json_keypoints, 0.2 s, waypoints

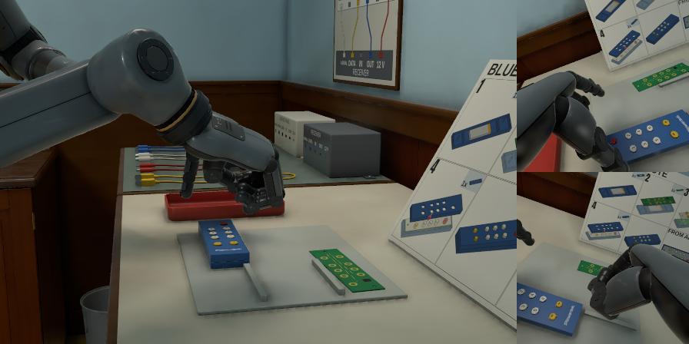R 434 -96 90, 14 33 -93, 98 -21 7, 0, tips 36 57 88, 24 52 125, 6 46 84, -13 43 82. L 451 65 85, 6 -34 -94, -100 2 -7, 71, tips 17 13 122, 29 -105 124, 6 -44 75, -13 -40 67. Camera 230 -805 275, 29 94 -19, 95 -30 0
{"right": {"points": [417.2, -134.7, 202.4, 424.4, -93.5, 89.5, 443.9, -97.6, 91.0], "thumb": [36.0, 56.6, 87.5], "index": [23.9, 51.6, 125.1], "middle": [5.6, 45.9, 84.0], "ring": [-13.0, 42.6, 82.4]}, "left": {"points": [444.5, 105.7, 197.4, 406.1, 66.1, 81.5, 496.6, 63.9, 87.8], "thumb": [16.8, 13.0, 121.8], "index": [29.0, -104.9, 123.5], "middle": [5.6, -43.6, 75.2], "ring": [-13.1, -40.2, 66.8]}}

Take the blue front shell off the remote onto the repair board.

{"right": {"points": [417.3, -134.8, 202.4, 424.5, -93.6, 89.5, 444.0, -97.7, 91.0], "thumb": [25.0, 45.6, 81.6], "index": [23.1, 48.0, 124.0], "middle": [5.6, 43.5, 75.5], "ring": [-13.1, 39.4, 70.2]}, "left": {"points": [444.2, 105.5, 197.6, 405.8, 65.9, 81.8, 496.4, 63.6, 88.1], "thumb": [16.8, 12.6, 122.0], "index": [29.1, -105.0, 123.5], "middle": [5.6, -43.6, 75.0], "ring": [-13.0, -40.2, 66.7]}}
